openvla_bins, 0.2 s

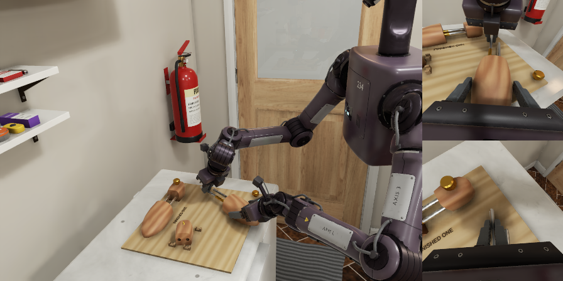R -17 178 1316, -27 64 72, 76 -31 56, 8. L 105 231 1201, -52 21 83, 77 -31 56, 84. Base. Camera 752, -7 -91 -42

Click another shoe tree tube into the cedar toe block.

129 129 128 129 128 128 0 128 128 128 128 128 128 172 128 128 128
